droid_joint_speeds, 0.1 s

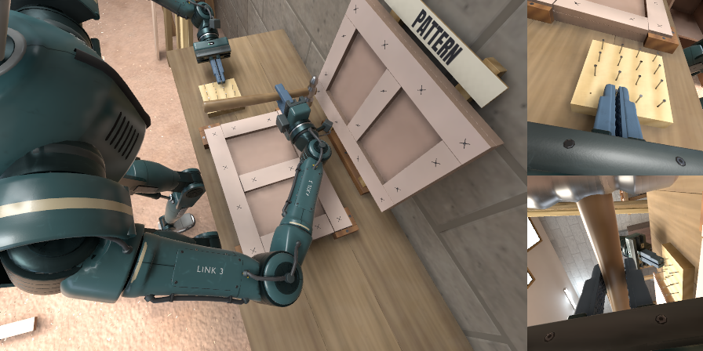R joints 58 25 -76 79 -21 42 -10, 483 86 129, -5 100 0, 0 0 -100, 23. L joints 65 79 -99 96 -24 61 -113, 364 278 35, 0 -89 -45, -100 0 1, 3. Torso joints 349. Base. Camera 250 -357 646, 19 39 -90, 94 -34 5

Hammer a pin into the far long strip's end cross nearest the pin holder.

[0.00, 0.00, 0.00, 0.00, 0.00, 0.00, 0.00, 1.00, 0.00, 0.00, 0.00, 0.00, 0.00, 0.00, 0.00, 1.00, 0.000, 0.000, 0.000, 0.00]
